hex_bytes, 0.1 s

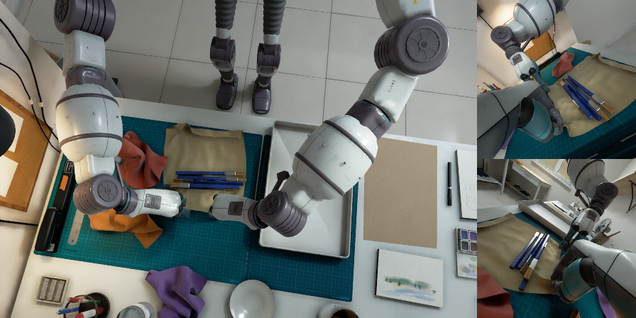R -179 1003 160, 7 100 -1, 99 -7 -11, 0, tips 22 50 151, 29 69 154, 6 69 153. L -20 1003 150, -6 100 1, 99 6 -13, 0, tips 20 -49 153, 30 -64 155, 6 -65 154. Base. Camera 1038, 1 96 29, 100 -1 0

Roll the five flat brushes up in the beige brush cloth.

7F98037FC7F0809818FFF8008008008008008008008008007E88057F88158047FEFFF8067EE7F28018167F4800800800800800800
